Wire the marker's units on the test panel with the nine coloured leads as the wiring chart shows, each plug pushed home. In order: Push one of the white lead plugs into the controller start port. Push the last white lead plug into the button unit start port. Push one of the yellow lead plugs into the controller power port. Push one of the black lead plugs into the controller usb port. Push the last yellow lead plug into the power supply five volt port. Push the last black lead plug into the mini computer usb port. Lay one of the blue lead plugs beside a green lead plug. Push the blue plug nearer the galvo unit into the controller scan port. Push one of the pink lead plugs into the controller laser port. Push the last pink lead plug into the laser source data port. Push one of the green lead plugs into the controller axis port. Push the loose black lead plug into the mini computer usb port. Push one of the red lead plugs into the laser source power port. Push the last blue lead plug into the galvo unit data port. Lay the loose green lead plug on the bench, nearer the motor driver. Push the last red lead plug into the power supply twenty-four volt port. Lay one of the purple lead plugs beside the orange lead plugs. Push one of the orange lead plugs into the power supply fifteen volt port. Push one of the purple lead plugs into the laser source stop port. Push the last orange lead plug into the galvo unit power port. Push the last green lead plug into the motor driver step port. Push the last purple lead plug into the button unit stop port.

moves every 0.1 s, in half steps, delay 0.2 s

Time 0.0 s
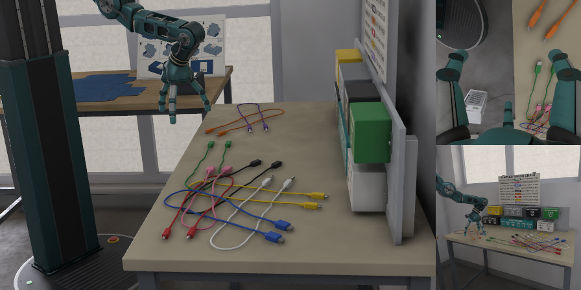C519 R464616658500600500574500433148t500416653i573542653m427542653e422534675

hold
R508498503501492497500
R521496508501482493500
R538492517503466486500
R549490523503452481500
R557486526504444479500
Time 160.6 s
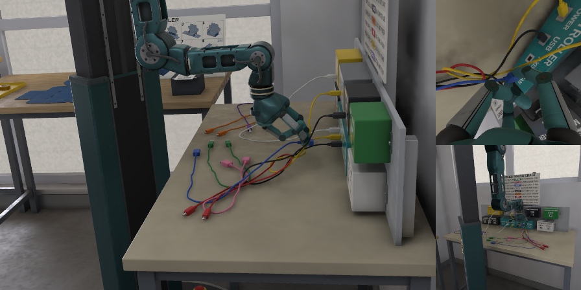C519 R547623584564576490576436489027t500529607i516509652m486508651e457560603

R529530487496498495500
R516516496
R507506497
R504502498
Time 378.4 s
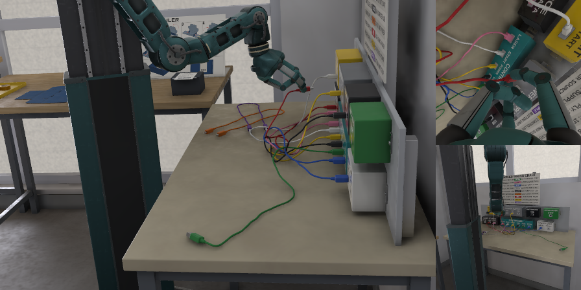C519 R554601640574567492567426493021t500529605i511506649m487507650e464564613

R544498501502496504500
R526500500
R513500501
R504500500
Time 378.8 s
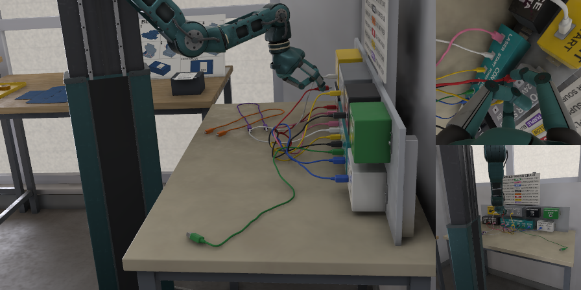C519 R566601641571570494570428494021t500529605i511506649m487507650e477555616

hold
hold
hold
hold
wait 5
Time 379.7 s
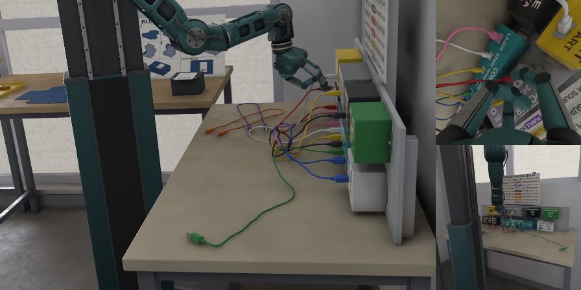C519 R567602641571570494569428494021t500529605i511506649m487507650e478554616

hold
hold
hold
hold
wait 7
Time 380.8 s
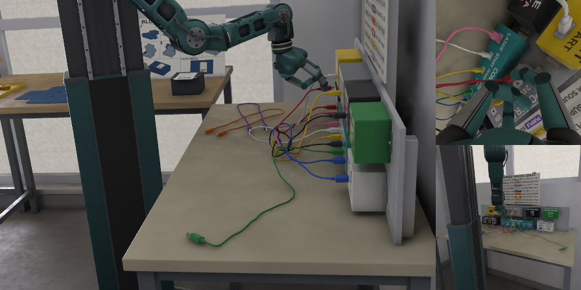C519 R567602641571570494569428494021t500529605i511506649m487507650e478554616

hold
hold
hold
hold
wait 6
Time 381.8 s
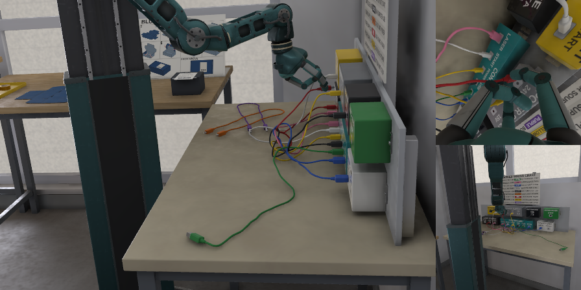C519 R567602641571570494569428494021t500529605i511506649m487507650e478554616

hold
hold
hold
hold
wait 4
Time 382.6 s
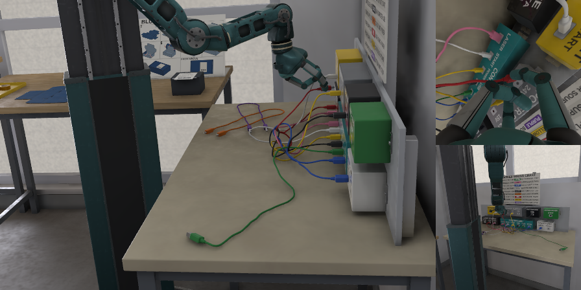C519 R567602641571570494569428494021t500529605i511506649m487507650e478554616

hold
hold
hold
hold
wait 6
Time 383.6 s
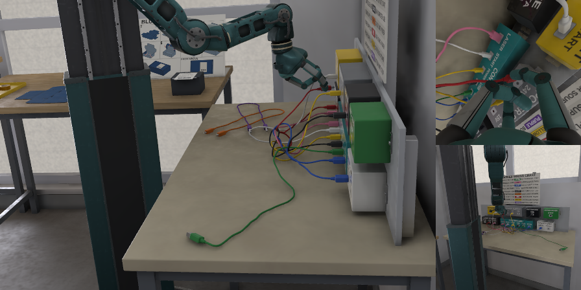C519 R567602641571570494569428494021t500529605i511506649m487507650e478554616

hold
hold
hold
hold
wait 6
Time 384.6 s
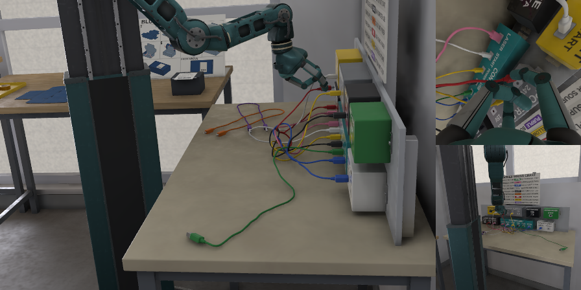C519 R567602641571570494569428494021t500529605i511506649m487507650e478554616

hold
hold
R501498497501500502500
R504496494501502502500
R505494491
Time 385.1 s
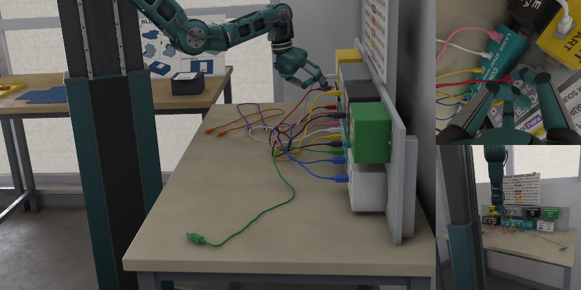C519 R567601641571570494570429494021t500529605i511506649m487507650e478554616

R503496492501502502500
R503496492
R504496490501502502500
R504494490
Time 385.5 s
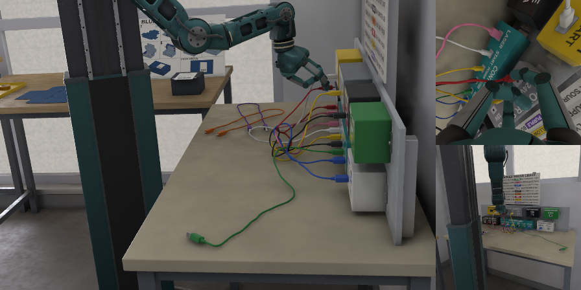C519 R567601639570571494570429493021t500529605i511506649m487507650e479553615

R503496492500502500500
R506498493500502500500
R508498492
R508498494
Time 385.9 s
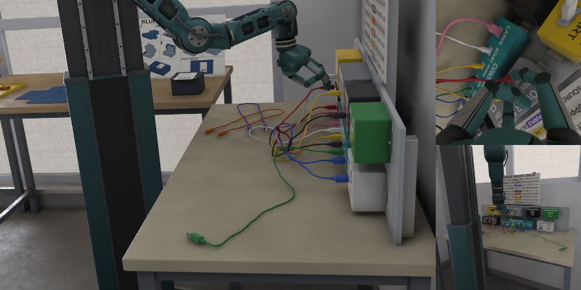C519 R568600637570571493571430492021t500529605i511506649m487507650e480553614

R507500497
R510500498
R513498499
R515498500t500500501
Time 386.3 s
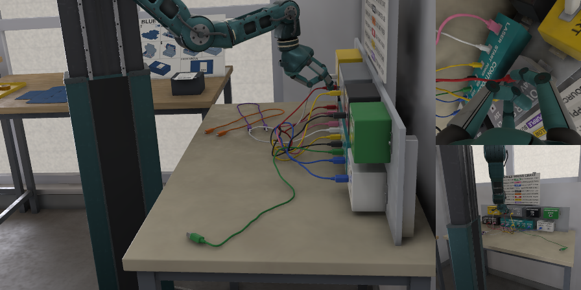C519 R570600636570571493571430492021t500529605i511506649m487507650e481552614

R517498499
R519500498t500500502
R521500498
R525500498
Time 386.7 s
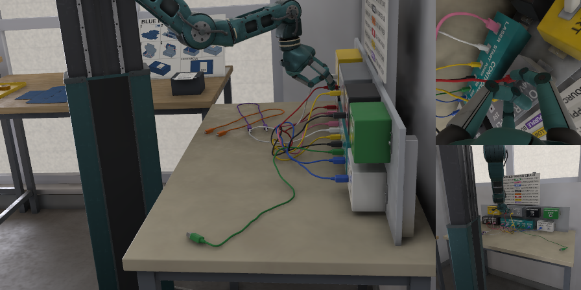C519 R571600636569572493571430492021t500529606i510506648m487507649e483551615

R527498497
R527498497
R527498497
R531498496
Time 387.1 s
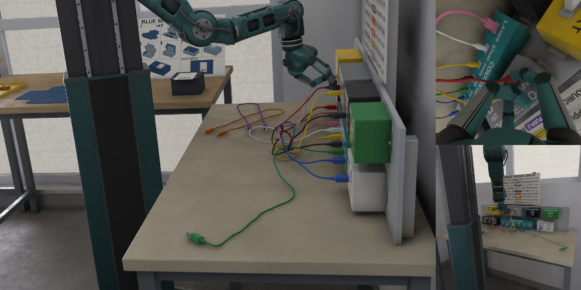C519 R572600636569572493571430492021t500529607i510506648m487507649e484549615

R504502500500500500500
hold
hold
hold
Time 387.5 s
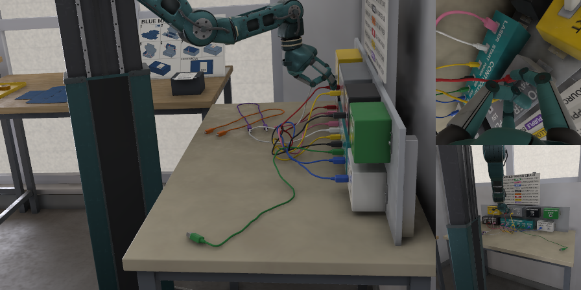C519 R572600636569572492572431492021t500529607i511506648m487507649e484549615

hold
hold
R504498498501500497500
R502498499
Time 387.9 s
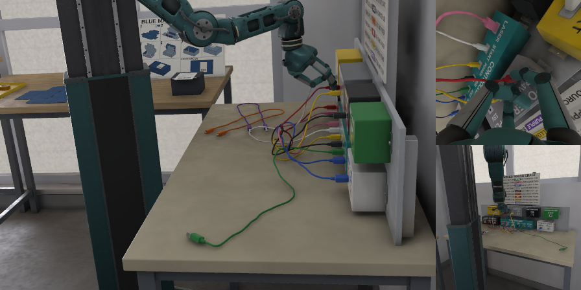C519 R572600636569572492572431492021t500529607i511506648m487507649e484549615

hold
hold
Rt500500498i509505498m491505498
Rt500500499
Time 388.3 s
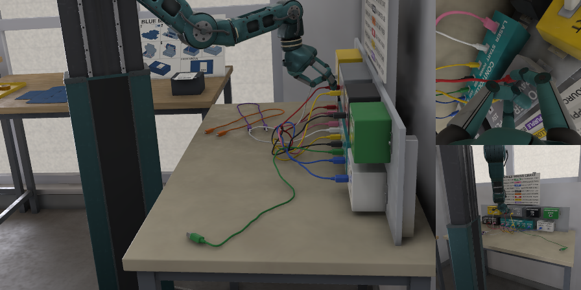C519 R572600636570571493571430491021t500529607i511506648m487507649e483550614

Ri509505498m491505498
Rt500500501i512507501m489506501
Ri506503504m496503503
Ri501501504m500500504
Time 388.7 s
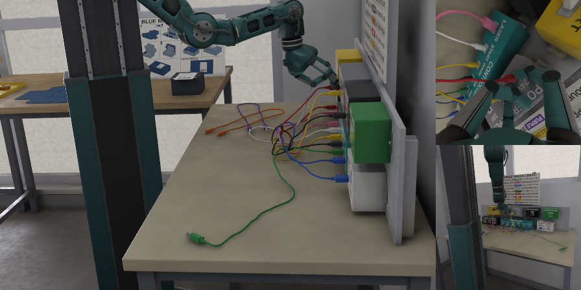C519 R572600636570571493571430491036t500529606i521512646m477513647e483550614

Ri498499503
Ri498499502m503498502
Ri499499502
hold
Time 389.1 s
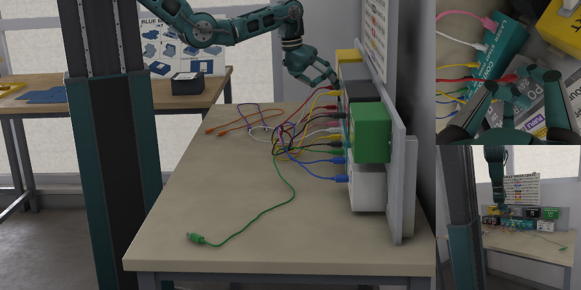C519 R572600636570571493571430491038t500529606i523513651m477513651e483550614

hold
hold
R486486502499500498500
R467474503499500494500
R435474500496510486500
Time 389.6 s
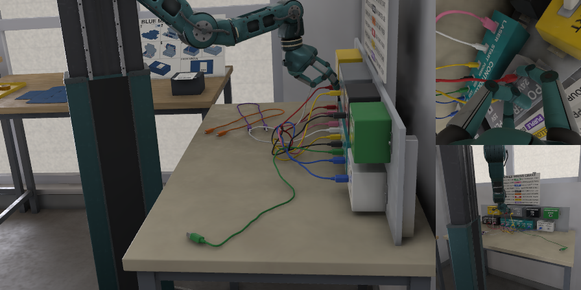C519 R572600636570571493571430491037t500529606i522513652m478513652e482551614

R407482490495522478500
R391490468492540477500
R391498449491554480500
R399506432494562485500
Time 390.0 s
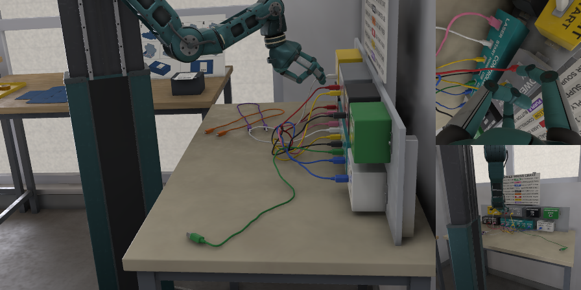C519 R557595634576563484561422486037t500529606i522513652m478513652e465564612

R411516418494566492500
R425522406497566497500
R434528396501564502500
R439530393503564503500
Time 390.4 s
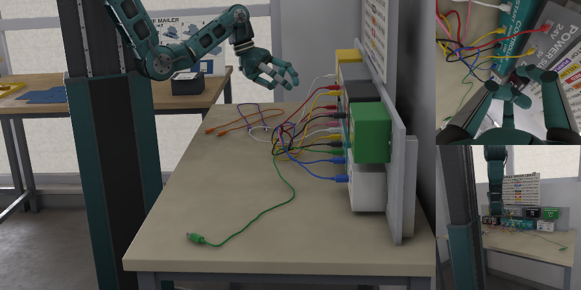C519 R537596618566555449543416467037t500529606i522513652m478513652e452570608

R440530391503564503500
R443530392503562503500
R442532390505562502500
R445530391505562502500
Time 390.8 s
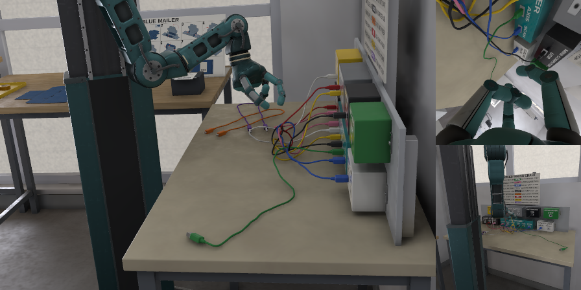C519 R525601597540557428527418450037t500529606i522513652m478513652e449571603

R443530392505562502500
R436528395506562499500
R425524399508562499500
R413520409510560498500
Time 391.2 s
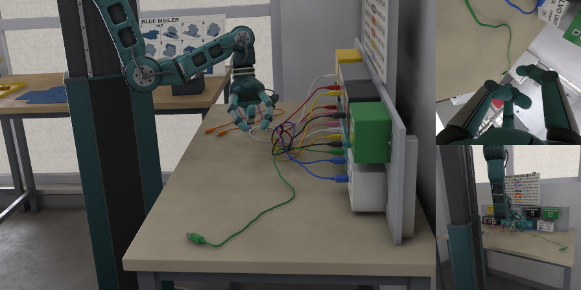C519 R511609571499561421500421439037t500529606i522513652m478513652e446572595

R406518416511558495500
R399516421512558493500
R397516422512558493500
R397516422511556491500
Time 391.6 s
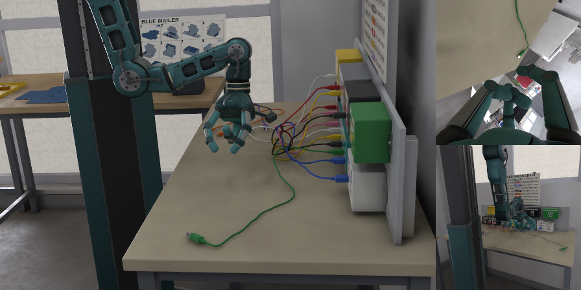C519 R491614552468568434471426439037t500529606i522513652m478513652e439574590

R402514424509554492500
R420510440506544493500
R443508459504530494500
R472504479501516497500
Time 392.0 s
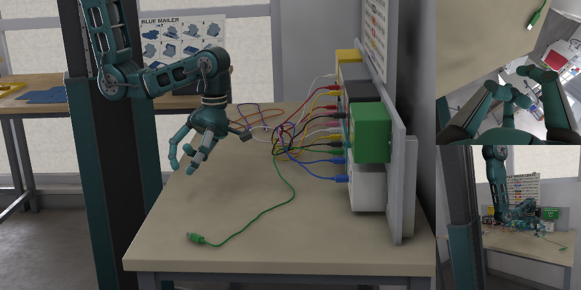C519 R470617536450575457443434451037t500529606i522513652m478513652e434574588

hold
hold
hold
hold
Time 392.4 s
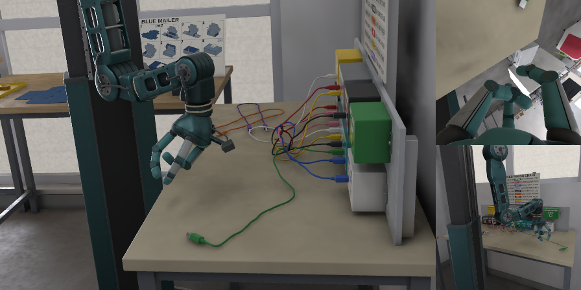C519 R464618533447577463437436456037t500529606i522513652m478513652e434574587

B494500494
B484500482
B471501467
R496496506 B460502455
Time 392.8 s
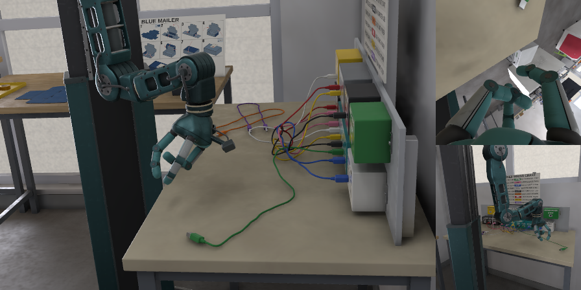C519 R464618533447576464437436457037t500529606i522513652m478513652e433574590

B450502445
B443503437
B438504430
B434505426
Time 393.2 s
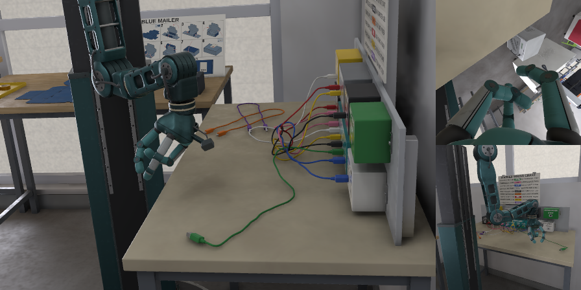C519 R449618546442576471432436466037t500529606i522513652m478513652e426574608

B432505425
R501500502 B433505427
B436504431
B442504437
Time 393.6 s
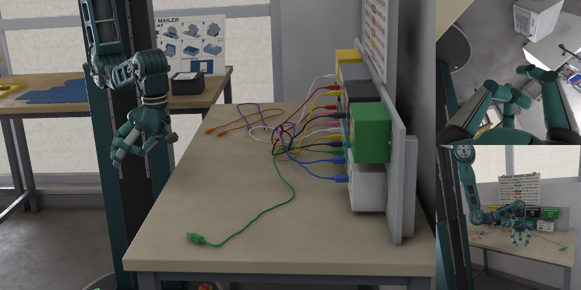C519 R430618569437577485426436482037t500529606i522513652m478513652e421574635

B450503444
B458502454
B469501468
R500502496 B481501480
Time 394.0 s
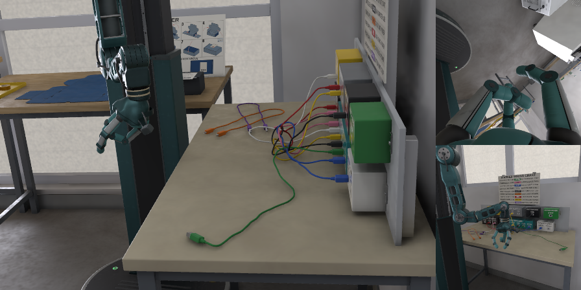C519 R419617593436576496424436496037t500529606i522513652m478513652e422574657

R500502496
B499501502
R499502494 B501501509
B500501516
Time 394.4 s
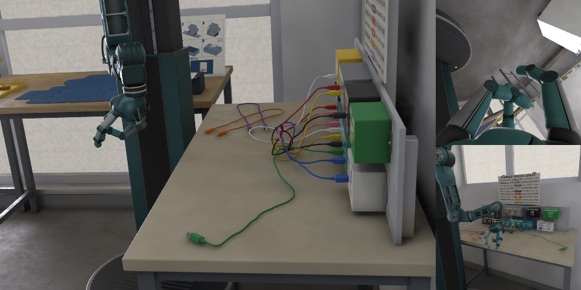C519 R417617600435576499424435499037t500529606i522513652m478513652e423574662

B500501524
B499501531
B499501538
R502500499 B499501544
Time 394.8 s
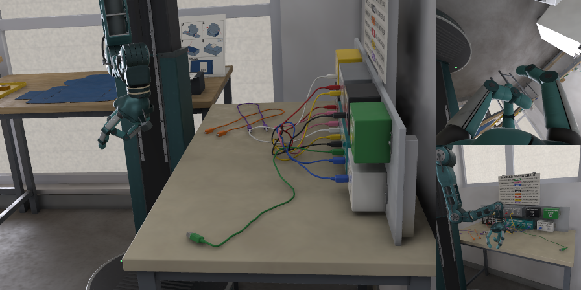C519 R421618598436576497424436496037t500529606i522513652m478513652e424574661

B499501550
B498501555
B498501561
B498501566
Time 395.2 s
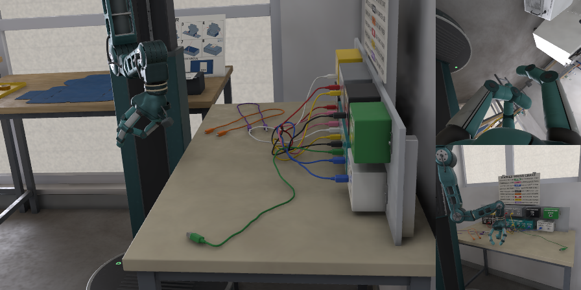C519 R434618599437576487425436485037t500529606i522513652m478513652e429574662

B498501571
B498501574
B498501578
R500500500500498500500 B498501581
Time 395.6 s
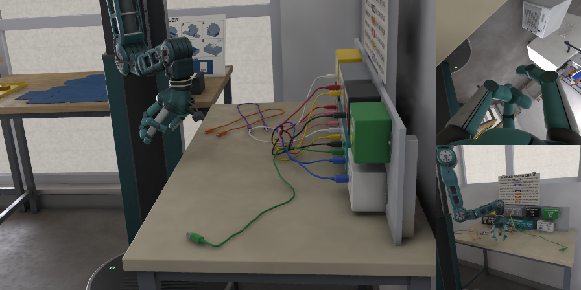C519 R452618603440576475430435471037t500529606i522513652m478513652e434574663

B498501584
R501500502 B498501586
B497501587
B497501588
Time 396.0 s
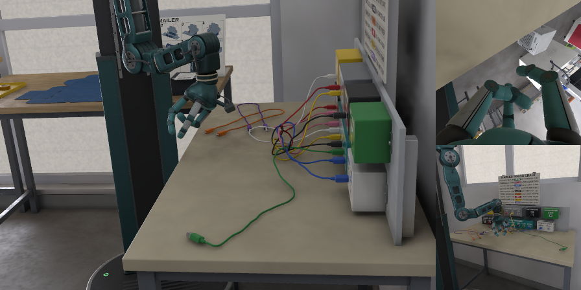C519 R472618612448576461439435454037t500529606i522513652m478513652e440574666

B497501589
B497501588
B497501587
B497501587
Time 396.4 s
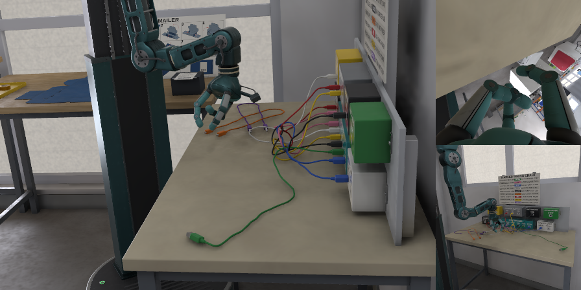C519 R490618626460576449453435440037t500529606i522513652m478513652e445574671

B497501584
B497501582
B497501578
B497501575
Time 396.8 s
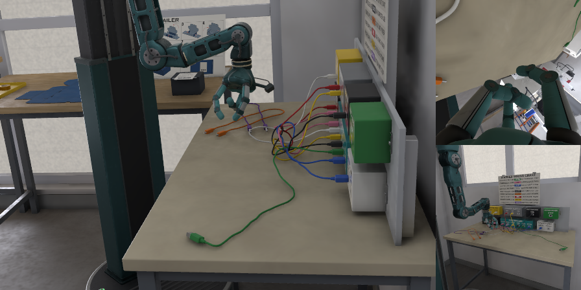C519 R503618644474576441469435430037t500529606i522513652m478513652e449574676

B498501570
B498501566
B498501560
B497501555
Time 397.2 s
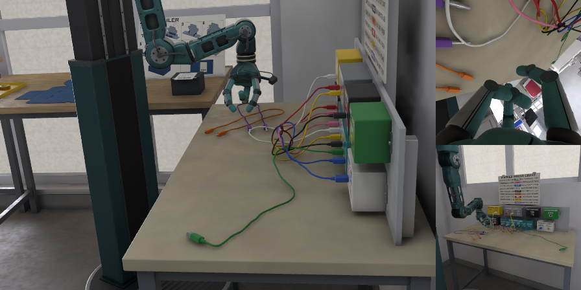C519 R511618662487576437484435425037t500529606i522513652m478513652e452574681

B497501549
R499500498 B498502543
B498502538
B498502530
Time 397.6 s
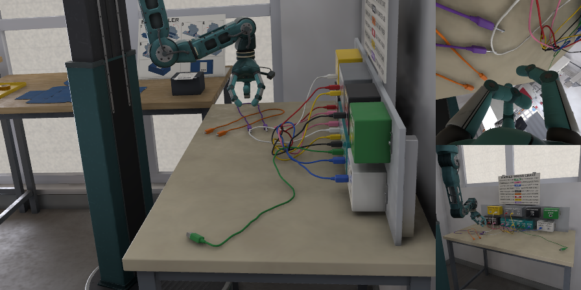C519 R514618676497576435496435424037t500529606i522513652m478513652e452574685

B498502523
R500500500500502500500 B499502516
R499500498 B499502509
hold
